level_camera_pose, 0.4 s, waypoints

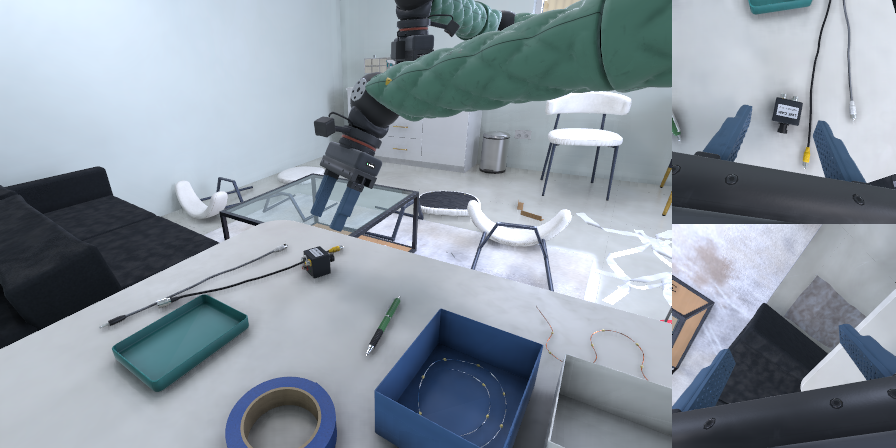R 168 97 914, 0 100 0, 24 0 -97, 110. L -27 256 605, -44 87 -24, -47 0 88, 66. Camera 364, -2 41 91, 100 5 0
R542524478500600500524500403110 L493564401456587476453500588066

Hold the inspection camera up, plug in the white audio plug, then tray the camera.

L492569402456587476452500588066
